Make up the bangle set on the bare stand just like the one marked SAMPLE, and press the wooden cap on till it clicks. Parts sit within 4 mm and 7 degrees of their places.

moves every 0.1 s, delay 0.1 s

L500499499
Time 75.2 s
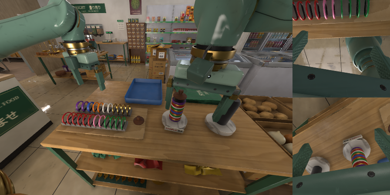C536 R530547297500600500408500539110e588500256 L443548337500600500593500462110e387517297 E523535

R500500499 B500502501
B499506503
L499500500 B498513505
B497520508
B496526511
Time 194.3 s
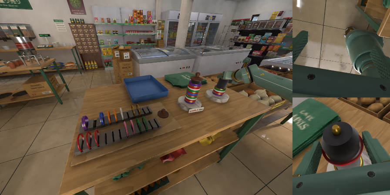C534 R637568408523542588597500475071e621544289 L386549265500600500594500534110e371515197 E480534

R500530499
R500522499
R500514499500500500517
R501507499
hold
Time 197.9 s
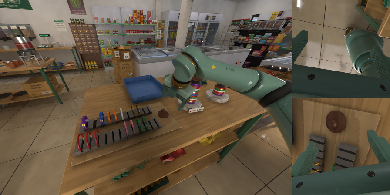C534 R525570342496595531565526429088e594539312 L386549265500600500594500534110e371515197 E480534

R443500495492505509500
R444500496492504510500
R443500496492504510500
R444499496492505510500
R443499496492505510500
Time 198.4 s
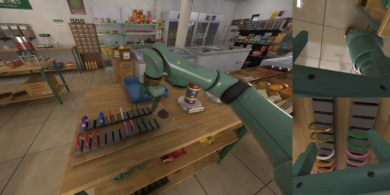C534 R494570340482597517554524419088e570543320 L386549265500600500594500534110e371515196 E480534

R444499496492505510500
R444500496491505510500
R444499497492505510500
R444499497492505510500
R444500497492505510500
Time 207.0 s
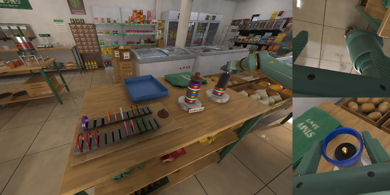C534 R636552408523543587597500474071e621540289 L386549265500600500594500534110e371515196 E480534

R501525499
R500526499
R500530499
R501534499
R501533499
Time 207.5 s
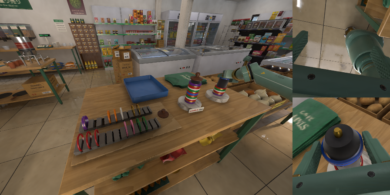C534 R637566408524543587597499474071e621544288 L386549265500600500594500534110e371515196 E480534

R500529499500499501500
R499521499
R500514499500500500517
R500506500
hold
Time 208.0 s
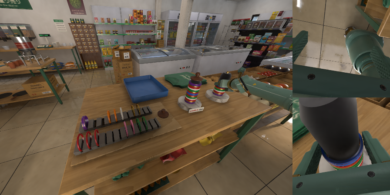C534 R637579408523543587597500474088e621546289 L386549265500600500594500534110e371515196 E480534

R500499499
hold
hold
hold
R499497494
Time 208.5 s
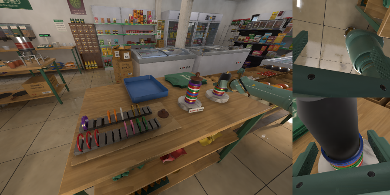C534 R637579408523543587597500474088e621546289 L386549265500600500594500534110e371515196 E480534

R497495486500501501500
R494492475499501502500
R491490467498501502500
R487488459497501503500
R482488454496502504500
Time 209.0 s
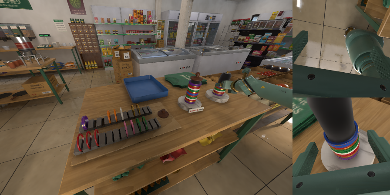C534 R631574391524546585596502472088e629544276 L386549265500600500594500534110e371515196 E480534

R474489455494503505500
R467491459493503507500
R460495464492504508500
R456497468491505509500
R453498469490505510500
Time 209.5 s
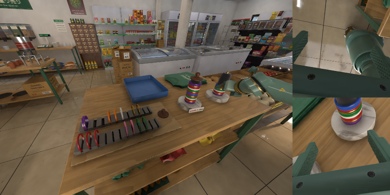C534 R614570373523558578593510465088e633542265 L386549265500600500594500534110e371515197 E480534

R453499471490505509500
R451499472490505509500
R450499473490505510500
R450499473490505510500
R449499474490505509500
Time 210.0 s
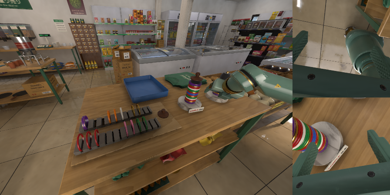C534 R589570358518574565587519454088e630542273 L386549265500600500594500534110e371515196 E480534

R448499475490505509500e485497533
R448500476490505510500e481495533
R448499476490505510500e479494533
R447500477490505509500
R446500478490505509500
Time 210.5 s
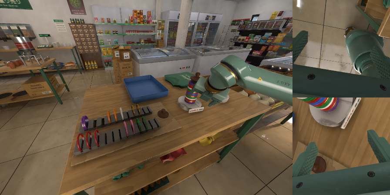C534 R561569345510586551578525443088e620540290 L386549264500600500594500534110e371515196 E480534

R446500479490505509500
R446500480490505510500
R446500480490505510500
R445500481491504509500
R445500482491504509500
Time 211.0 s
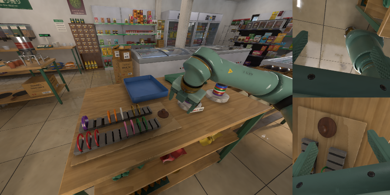C534 R532569335499594535568527431088e601539307 L386549264500600500594500534110e371515196 E480534

R446500482491505510500
R445501482490505510500
R445501483491505510500
R445500483491505509500
R446499482491504510500
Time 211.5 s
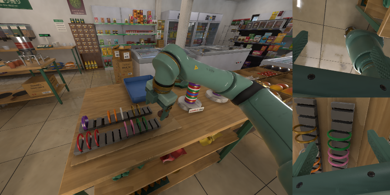C534 R503570327486597520556525421088e578543318 L386549264500600500594500534110e371515196 E480534

R445499482491504510500
R445500482491505510500
R446500483492505510500
R445499483492505510500
R444499483491505510500
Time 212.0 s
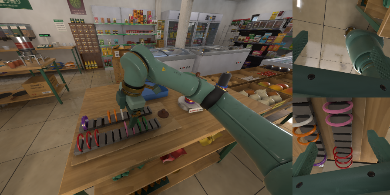C534 R474570318470595507545520413088e554550320 L386549264500600500594500534110e371515196 E480534

R444500483491505510500
R448503485492505510500
R458512489494504508500
R470521494496503506500e485516493
R484522498
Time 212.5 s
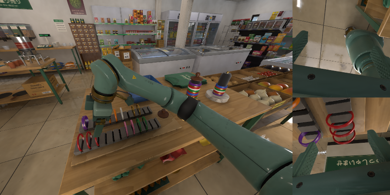C534 R450575312458591497535513407088e537559316 L386549265500600500594500534110e371515196 E480534

R494516500499500502500
R499508501
R500503501
hold
hold
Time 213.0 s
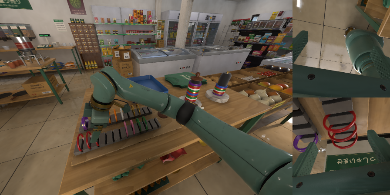C534 R448579312456590496535513407088e537562315 L386549265500600500594500534110e371515196 E480534

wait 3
R501499500
hold
R501499499
hold
hold
R500504500
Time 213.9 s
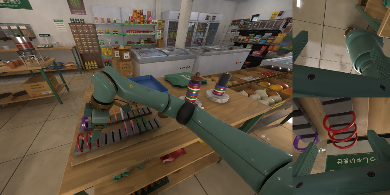C534 R449579312456590496535513407088e537562315 L386549265500600500594500534110e371515196 E480534

R500510501
R499518501
R499524501
R499526502
R499525502e505511497
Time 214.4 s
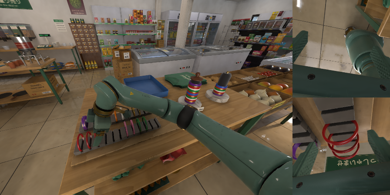C534 R448589313456590496535513407088e538568314 L386549265500600500594500534110e371515196 E480534

R499519502e505505499
R500512501e504502500
R501506500
hold
hold
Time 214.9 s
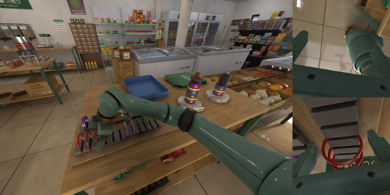C534 R448596314456590496535513407088e540570314 L386550265500600500594500534110e371515196 E480534

R500499500500501500476
hold
R500500499500500500500
hold
R500498499
R500493500
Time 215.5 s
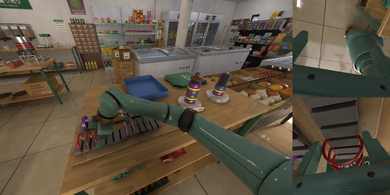C534 R448596314456590496535513407071e539570314 L386550265500600500594500534110e371515197 E480534

R501486500500500500490
R501475498
R503465496
R510458497501499498500
R520457501503498497500
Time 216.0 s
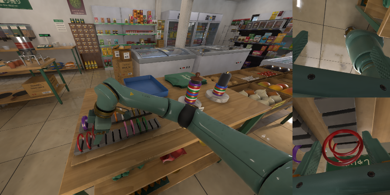C534 R449584313457590496535513407071e539560316 L386550265500600500594500534110e371515196 E480534

R533465508505497495500
R543475515507496493500
R548483519507495492500
R550486520508495491500
R551486521508495491500
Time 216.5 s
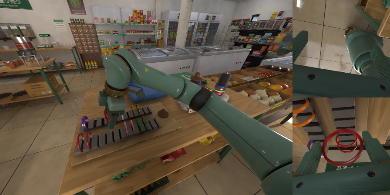C534 R469569319466594504542519412071e554546320 L386550265500600500594500534110e371515196 E480534

R551486521508496491500
R551486521508496491500
R551486521508495490500
R551486521508495490500
R551485521508495491500
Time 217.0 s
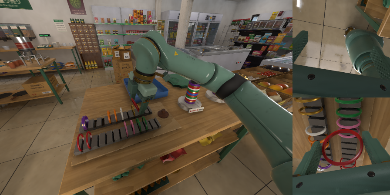C534 R496561330481597516553524419071e575534318 L386550265500600500594500534110e371515196 E480534

R551485521508496491500
R551485521508496491500
R551485521508495491500
R550485521509495491500
R551485522509496491500
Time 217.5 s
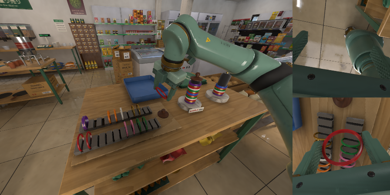C534 R522553341493595529564527428071e593526310 L386550265500600500594500534110e371515196 E480534

R551485522509496491500
R551485522508495491500
R551486522508495491500
R550487523509496491500
R550489524509496490500
